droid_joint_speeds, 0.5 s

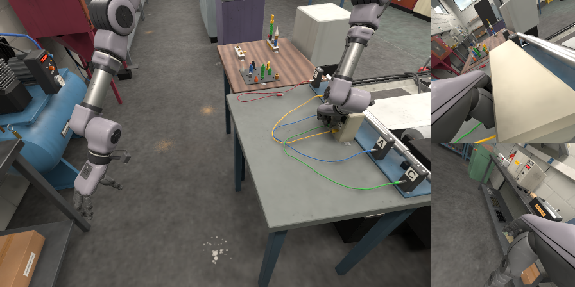R joints 46 -5 5 158 14 -157, 612 -96 101, 1 0 -100, 100 -2 1, 96, tips 15 -12 123, 26 105 124, 5 106 125, -16 106 122, -40 102 103. L joints -52 23 87 48 -68 -146, -156 376 54, -9 7 -99, 65 76 0, 6, tips 15 -35 124, 21 -56 126, 5 -56 124, -12 -43 55, -28 -40 50. Torso joints 805. Base. Camera 707 436 702, -56 -44 -70, -57 82 -6

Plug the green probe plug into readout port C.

[0.06, -0.03, -0.11, -0.32, -0.04, 0.35, 0.00, 0.000, 0.000, 0.000, 0.000, 0.000, 0.000, 0.000, 0.000, 0.000, 0.000, 0.000, 0.000, 0.000, 0.000, 0.000, -0.01, 0.01, 0.00, 0.01, 0.00, 0.00, 0.89, -0.004, 0.041, 0.014, 0.001, -0.029, 0.009, 0.000, -0.022, 0.009, 0.000, 0.000, 0.000, 0.000, 0.000, 0.000, 0.000, 0.000, 0.000, 0.000]
